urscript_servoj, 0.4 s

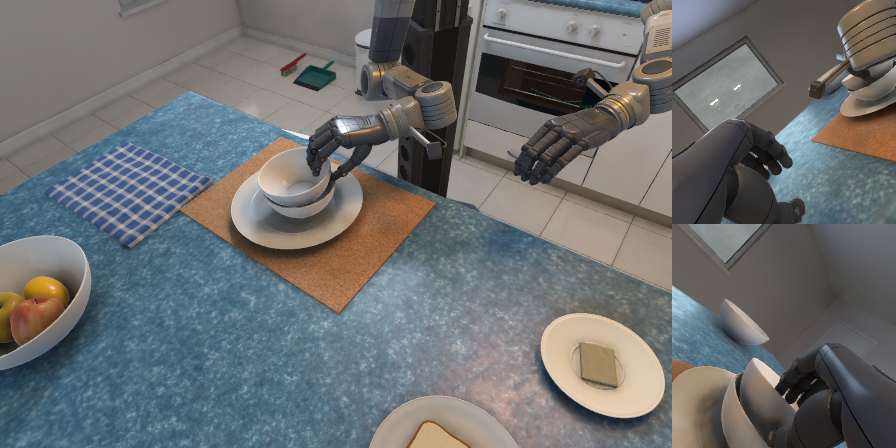R joints 83 8 -77 102 -70 -94 70, 344 -489 1007, -13 -64 -76, 2 -76 65, 29, tips 14 22 125, 21 65 125, 4 66 125, -12 66 121, -27 68 109. L joints 9 61 -77 59 126 -38 -75, 526 -179 1029, 5 -58 -82, -7 81 -58, 34, tips 15 -22 125, 21 -71 125, 4 -71 125, -13 -72 122, -28 -73 109. Torso joints 679. Camera 960 -647 1517, -67 18 -72, 34 94 -8
servoj([1.4500, 0.1353, -1.3404, 1.7860, -1.2295, -1.6351, 1.2281]) # right
rq_move(178) # right
set_thumb([0.014, 0.022, 0.125]) # right
set_index([0.021, 0.065, 0.125]) # right
set_middle([0.004, 0.066, 0.125]) # right
set_ring([-0.012, 0.066, 0.121]) # right
set_little([-0.027, 0.068, 0.109]) # right
servoj([0.1582, 1.0580, -1.3439, 1.0369, 2.1934, -0.6666, -1.3043]) # left
rq_move(165) # left
set_thumb([0.015, -0.022, 0.125]) # left
set_index([0.021, -0.071, 0.125]) # left
set_middle([0.004, -0.071, 0.125]) # left
set_ring([-0.013, -0.072, 0.122]) # left
set_little([-0.028, -0.073, 0.109]) # left
set_torso([0.679])

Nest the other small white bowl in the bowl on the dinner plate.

servoj([1.4298, 0.1345, -1.3428, 1.8138, -1.2385, -1.6644, 1.2062]) # right
rq_move(193) # right
set_thumb([0.015, 0.028, 0.124]) # right
set_index([0.021, 0.066, 0.125]) # right
set_thumb([0.015, -0.023, 0.125]) # left
set_index([0.021, -0.071, 0.126]) # left
set_ring([-0.013, -0.071, 0.122]) # left
